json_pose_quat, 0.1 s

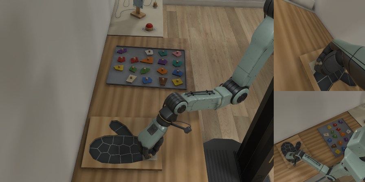R 552 322 35, 0 1 -100, 81 58 1, 2, tips 20 40 149, 22 71 150, 8 53 86, -13 49 76. Base. Camera 586 976 1046, 3 -72 -70, -100 -5 1
{"arm": {"position": [0.552, 0.322, 0.035], "rotation": [0.000, -0.458, -0.889, -0.006], "gripper": 0.002, "thumb": [0.020, 0.040, 0.149], "index": [0.022, 0.071, 0.150], "middle": [0.008, 0.053, 0.086], "ring": [-0.013, 0.049, 0.076]}, "base": [0.000, 0.000, 0.000]}

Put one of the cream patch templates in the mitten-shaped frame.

{"arm": {"gripper": 0.006, "thumb": [0.020, 0.037, 0.149], "index": [0.022, 0.073, 0.150], "middle": [0.007, 0.052, 0.086], "ring": [-0.013, 0.048, 0.077]}}
